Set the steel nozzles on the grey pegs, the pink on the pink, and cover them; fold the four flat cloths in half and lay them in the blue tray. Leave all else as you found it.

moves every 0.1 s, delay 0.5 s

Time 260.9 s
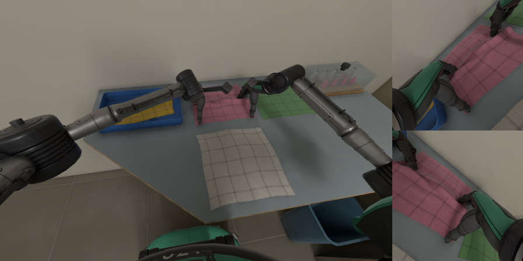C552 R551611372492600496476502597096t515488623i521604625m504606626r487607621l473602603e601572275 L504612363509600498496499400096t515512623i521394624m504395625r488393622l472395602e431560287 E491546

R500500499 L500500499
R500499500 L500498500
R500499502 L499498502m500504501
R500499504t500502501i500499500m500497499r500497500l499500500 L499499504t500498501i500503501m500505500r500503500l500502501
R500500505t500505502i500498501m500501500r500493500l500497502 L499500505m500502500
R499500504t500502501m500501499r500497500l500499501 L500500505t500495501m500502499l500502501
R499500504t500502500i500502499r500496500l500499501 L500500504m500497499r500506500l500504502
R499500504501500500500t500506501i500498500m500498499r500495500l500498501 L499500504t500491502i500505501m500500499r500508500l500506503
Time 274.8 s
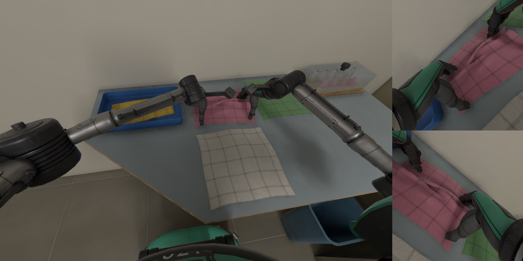C552 R550612369491600501476497597096t517494623i521606624m504607625r487607622l472604603e604572272 L505613361509600502496502400096t516505624i521394624m504393626r488393621l471395602e431561286 E491546

Rm499497500 Lm500501499
Rt499498499
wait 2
R501500499498500500500t499499500m500497501 L500501499498500500500m500500501
R501499500496500499500 L501500500496500500500
R501499501494500499500t499498501 L501499500495500500500m500500501
R500499501494500499500t499496500m500496501 L500499501494500500500t499504500
R500500502t500496500 L499500504t498505500
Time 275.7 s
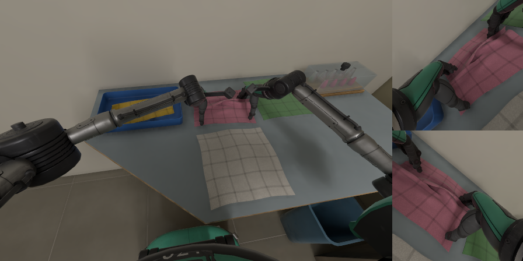C552 R550612369491600500476498597096t516494623i521606624m503606625r487607622l472604603e604572272 L505613361509600502496502400096t516506623i521394624m504394625r488393621l471395602e431561286 E491546

R500501504t500497499 L499502506m501502501
R500502506 L499502508
R500502506 L499503508
R500502507 L499503509m500496500
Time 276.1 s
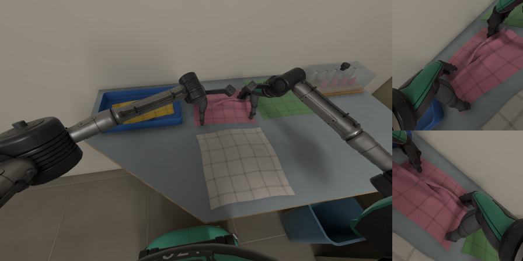C552 R550612369492600496476502597096t515492623i521606624m504607625r487607622l472604603e603571274 L506612361509600498496499400096t517507623i521394624m503393625r488393621l471395602e432560286 E491546

R500502507m500502500 L498503510m500493499
R500502507m499504500 L498503510m499491499
R500502507m499507500 L498503510m499490499
R500502508m499508499 L498503509m499490499
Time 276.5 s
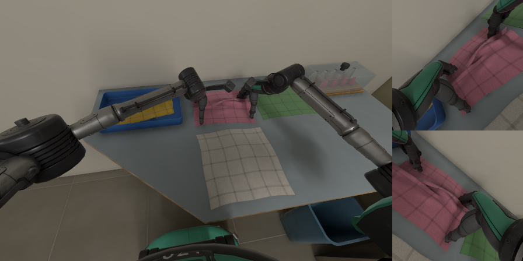C552 R550611370493600494475504597096t515488623i521606624m504603626r487607622l472604603e601571276 L505612363509600495496496400096t515512623i521394624m504398626r488393621l471395602e434559288 E491546

R499503508m499509499 L498503510m499490498
R499503507m499509499 L498503510m499491498e506495503
R499502507 L498503510m499492498
R500502507m500509499 L498502509
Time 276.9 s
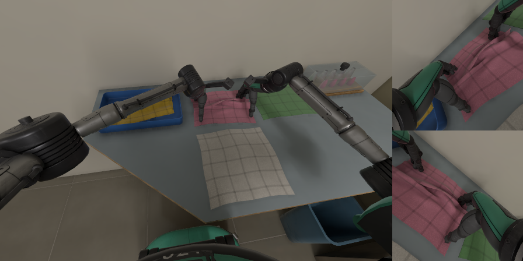C552 R550611372493600493475505597096t515488623i521606624m505600626r487607622l472604603e599572278 L505612366509600495496496400096t515513623i521394624m504398626r488393621l471395602e435559288 E491546

R500502507 L499501509m500497500
R500502507 L499501509m500498500
R499502507m499506499 L499501509m500499501
R499502507 L499501509m499500501
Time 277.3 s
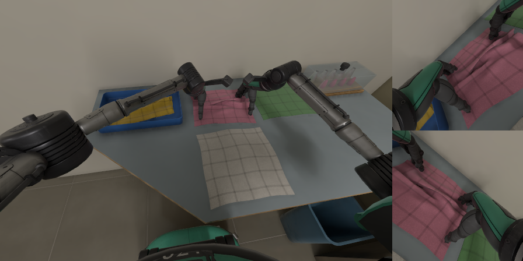C552 R550611374493600493476505597096t515488623i521606624m504603626r487607622l472604603e598572279 L505612369509600495496496400096t515513623i521394624m504393625r488393621l471395602e437558289 E491546

R499502507 L498502509m499500501
R500502507m500504499 L498502509
R500502508 L498503509
R499502508m500503499 L498503509m499496499
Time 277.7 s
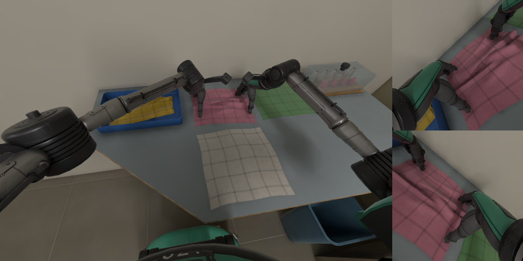C552 R550611376493600493476505597096t515488623i521606624m504607625r487607622l472604603e597572281 L504612372509600495496495400096t515512623i521394624m504389624r488393621l471395602e439557289 E491546

R499502508 L498503509e507493503
R500501507m500502500 L498503509e507491503
R500501507m500502500 L498503509m500494499e508492503
R500501507 L498503509m500494499e509493502
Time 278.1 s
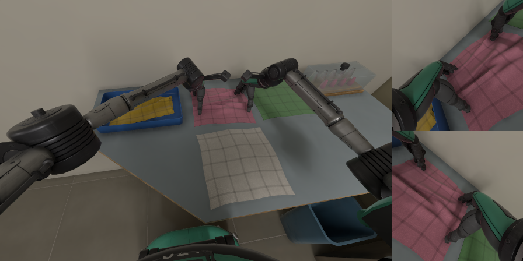C552 R549611379493600493476505597096t515488623i521606624m504608625r487607622l472604603e595572283 L504612375509600495496495400096t515512623i521394624m504394626r488393621l471395602e442556290 E491546

R499502507m499501500 L498502508m500494499e509494502
L498502506m499493499e506496501
L499502503
R500502501499501499500
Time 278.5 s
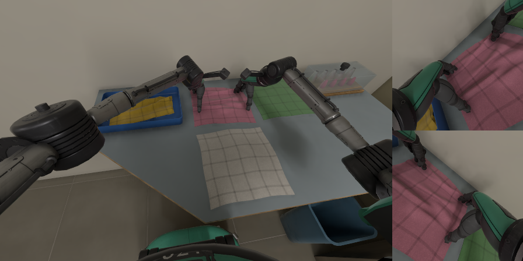C552 R549611381493599493476505597096t515488623i521606624m504608625r487607622l472604603e593571284 L503612378509600495496496400096t515512623i521394624m504396625r488393621l471395602e445553291 E491546

Rm500503500
hold
Lm499497500
Lm499498500
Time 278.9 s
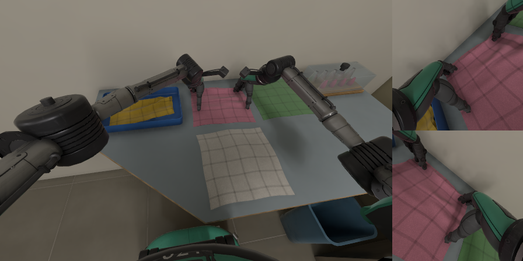C552 R549611383493600493475505597096t515488623i521606624m504606625r487607622l472604603e592571286 L503612381509600495496495400096t515513623i521394624m504393625r488393621l471395602e447551291 E491546

hold
Lm499499500
Rm499504500
hold
Lm500499500
R501502501 Lm499500500
R501501501 L499501501
R501499501 L499499501m499500500
R501496500m499504499 L499496500m499501500
R501494497 L499494495e491495502
R502493493m500499500 L499493490m500501500
R503495488m501497500 L499496484m501501500
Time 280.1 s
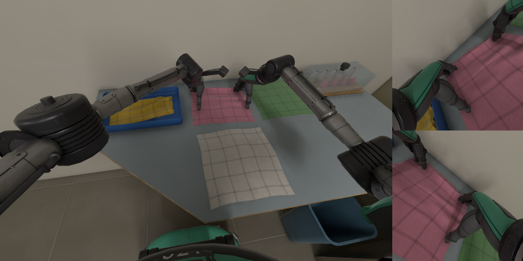C552 R549611383493600493476505597096t515488623i521606624m504606626r487607622l472604603e592571286 L503612381509600495496496400096t515512623i521394624m504392625r488393621l471395602e447551291 E491546

R504498486 L499498483
R504502488 L499502484
R503504492 L499504489
R501506496 L499506494
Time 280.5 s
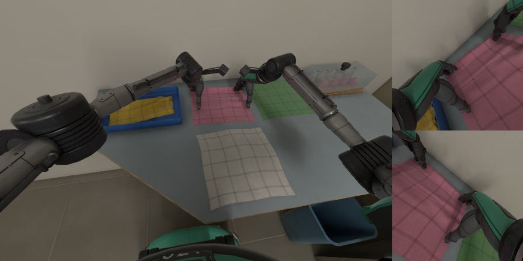C552 R549610382493600493476506597096t515488623i521606624m503610625r487607622l472604603e592571285 L503611380509599495496495400096t515512623i521394624m503393625r488393621l471395602e445550291 E491546

R500506498 L500506498
R500505499 L500505500
hold
R500502500m500499501 L500502500
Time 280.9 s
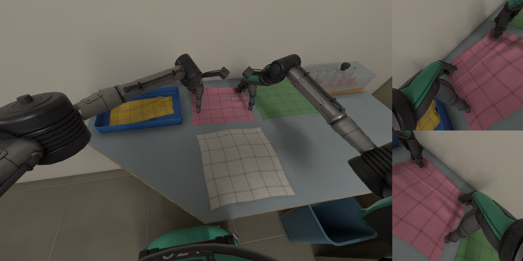C552 R551610377494600493476506597096t515488623i521606624m504607625r487607622l472604603e596571281 L502610373509600495496495400096t515512623i521394624m504394625r488393621l471395602e437551291 E491546

R500502500 L500502499m500500501
R500502498 L500502497
R500502496 L501502496
R501502495 L501502495
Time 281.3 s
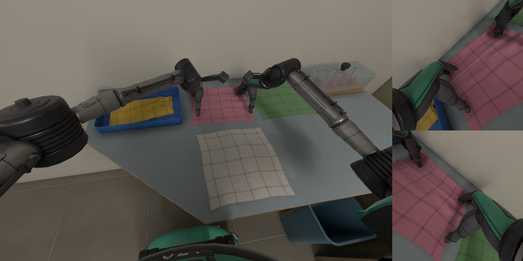C552 R551611377493600493476505597096t515488623i521606624m504607625r487607622l472604603e597571280 L502612373509599495496495400096t515512623i521394624m504394625r488393621l471395602e437552290 E491546

R501502494m500497501 L501502494m501503501
R501502493m500495501 L501502493
R500501493m500494501 L501502493m501506501
R501501493m500493501 L501502494m501507501
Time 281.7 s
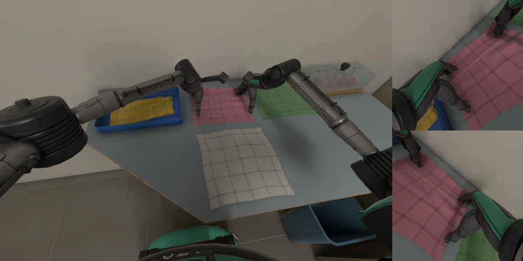C552 R551611376493600493476505597096t515488623i521606624m504608625r487607622l472604603e597572280 L502612372509600495496496400096t515512623i521394624m504392625r488393621l471395602e436552290 E491546

R501501494m500493501 L501502494m501508501
R501502494m500494501 L501501493
R500502494m500494501 L500501493m500508502
R500502493 L500502493
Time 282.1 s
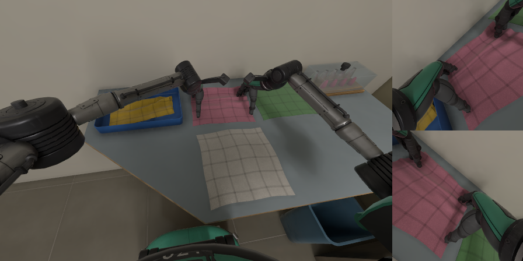C552 R551611374493600494476505597096t515488623i521606624m504610625r487607622l472604603e599572278 L503612370509600496496496400096t515512623i521394624m504389625r488393621l471395602e435553290 E491546

R501501493 L500502494
R501501494m500493502 L501502493m499506501
R501502494m500493502 L501502493
R501502494 L501502493
